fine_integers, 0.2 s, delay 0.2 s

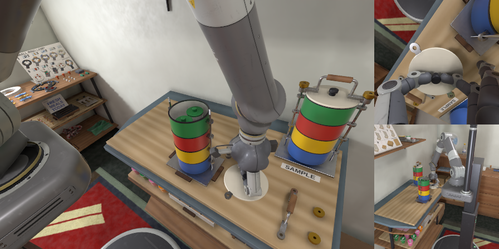R 444 -319 100, 1 0 -100, 79 61 0, 16, tips 0 -22 157, 30 101 174, 0 17 159, -30 98 175. Base. Camera 115 -411 582, 58 52 -62, 60 -79 -11
44359,-31914,10030,13807,28135,28,1621,0,-2222,15688,3034,10090,17351,0,1729,15935,-3034,9819,17475,0,0,0

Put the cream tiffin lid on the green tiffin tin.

43546,-29986,21583,18066,25722,52,97,0,-1417,15404,3034,9476,17647,0,337,15364,-3034,9419,17675,-18,0,-4
